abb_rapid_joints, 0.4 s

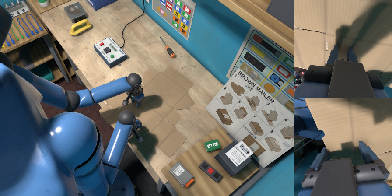R joints -23 -13 112 -2 -95 -65, 352 -109 13, 9 0 -100, 99 -4 9, 94. L joints -26 19 75 0 -94 24, 504 5 15, 1 0 -100, -5 -100 0, 30. Torso joints 818. Base. Camera 56 -467 1188, 38 33 -87, 66 -75 0
T_ROB_R: MoveAbsJ [-22.9,-12.8,112.0,-2.2,-94.6,-64.9], vmax, fine, tool0;
T_ROB_R: g_MoveTo 94.0;
T_ROB_L: MoveAbsJ [-26.4,19.3,74.6,-0.1,-93.7,23.7], vmax, fine, tool0;
T_ROB_L: g_MoveTo 30.1;
Set_torso [818.1];
Set_base [0.0,0.0,0.0];

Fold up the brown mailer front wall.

T_ROB_R: MoveAbsJ [-22.4,-11.3,114.0,-2.3,-97.2,-65.1], vmax, fine, tool0;
T_ROB_L: MoveAbsJ [-26.4,19.3,73.2,0.0,-92.5,23.6], vmax, fine, tool0;
Set_base [0.2,-0.1,0.0];
